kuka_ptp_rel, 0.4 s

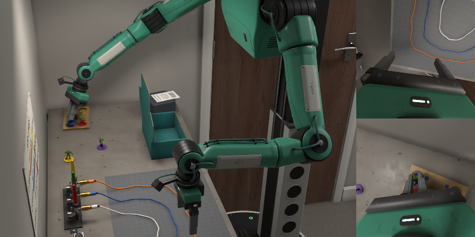R joints 48 34 -74 41 87 -34 -27, 730 -402 873, 41 19 -89, 41 -91 0, 13. L joints 3 39 2 95 39 -97 2, 477 503 993, 0 0 -100, 0 -100 0, 110. Torso joints 923. Base. Camera 824 1594 1966, -24 -84 -49, -96 28 1

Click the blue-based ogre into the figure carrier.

R: PTP_REL {A1 -0.14, A2 -0.28, A3 0.22, A4 -0.63, A5 0.29, A6 0.06, A7 -0.40}
R: GRIP(0.0)
